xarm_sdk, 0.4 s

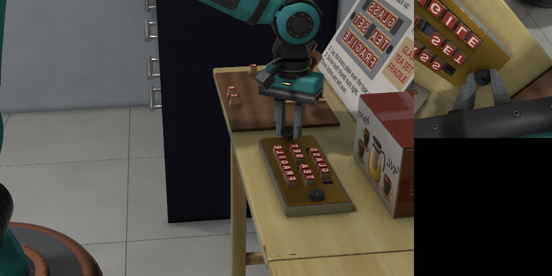R 680 102 46, 0 0 -100, -91 41 0, 24. Camera 613 -1014 606, -7 88 -46, 100 7 -2
arm.set_servo_cartesian([680.2, 101.8, 45.6, 179.9, 0.0, -114.2])
arm.set_gripper_position(187)

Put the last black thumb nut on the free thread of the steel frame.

arm.set_servo_cartesian([680.1, 101.8, 39.9, 180.0, -0.1, -123.0])
arm.set_gripper_position(98)
